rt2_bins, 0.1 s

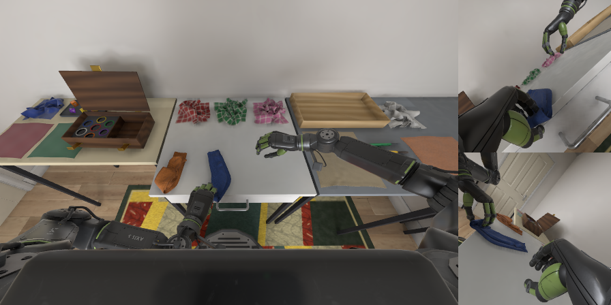R 444 -139 852, 12 48 -87, 21 85 49, 24, tips 15 27 124, 21 66 125, 4 67 125, -13 67 122, -27 68 110. L 285 65 788, 49 -13 -87, -84 22 -50, 25, tips 15 -30 124, 21 -69 126, 4 -71 125, -13 -65 122, -28 -65 109. Base. Head 0 55. Camera 92 -1 1363, 57 0 -82, 0 -100 0

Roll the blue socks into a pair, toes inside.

0 128 128 128 128 128 128 191 128 128 128 128 128 128 128 128 128 128 128 128 128 128 128 129 128 128 128 128 128 206 128 128 128 128 128 128 128 127 128 128 128 128 128 128 128 128 128 128 128 128
